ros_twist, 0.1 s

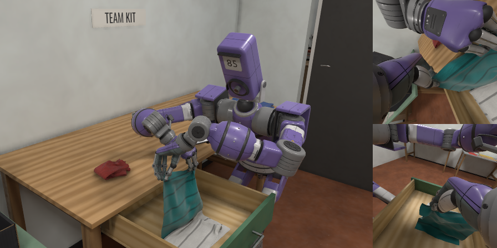R 413 -66 907, -37 8 -92, 4 100 7, 0, tips 12 42 125, 21 50 125, 3 53 127, -12 47 122. L 581 -66 930, 33 0 -94, 1 100 1, 0, tips 14 -40 125, 22 -52 126, 8 -49 125, -12 -47 121. Base. Camera 1343 557 1491, -77 -54 -35, -58 81 3

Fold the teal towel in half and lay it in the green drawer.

right_twist: {linear: {x: 0.004, y: -0.043, z: 0.022}, angular: {x: 0.00, y: 0.00, z: 0.00}}
right_gripper: {position: 0.000}
right_thumb: {thumb_x: 0.000, thumb_y: 0.000, thumb_z: 0.000}
right_index: {index_x: 0.000, index_y: 0.000, index_z: 0.000}
right_middle: {middle_x: 0.000, middle_y: 0.000, middle_z: 0.000}
right_ring: {ring_x: 0.000, ring_y: 0.000, ring_z: 0.000}
left_twist: {linear: {x: 0.005, y: -0.046, z: 0.019}, angular: {x: 0.00, y: 0.00, z: 0.00}}
left_gripper: {position: 0.000}
left_thumb: {thumb_x: 0.000, thumb_y: 0.000, thumb_z: 0.000}
left_index: {index_x: 0.000, index_y: 0.000, index_z: 0.000}
left_middle: {middle_x: 0.000, middle_y: 0.000, middle_z: 0.000}
left_ring: {ring_x: 0.000, ring_y: 0.000, ring_z: 0.000}
cmd_vel: {linear: {x: 0.000, y: 0.000}, angular: {z: 0.00}}
